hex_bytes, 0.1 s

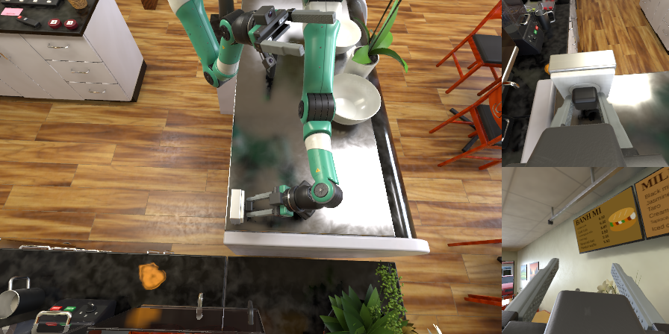R 120 279 379, 61 -44 -66, -67 16 -72, 80. L 19 691 156, -75 67 1, 2 1 100, 35. Base. Camera 1967, 3 92 39, 100 -3 0

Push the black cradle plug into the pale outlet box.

8008008008008008000007E97FC7E58057F67FCFF1800800800
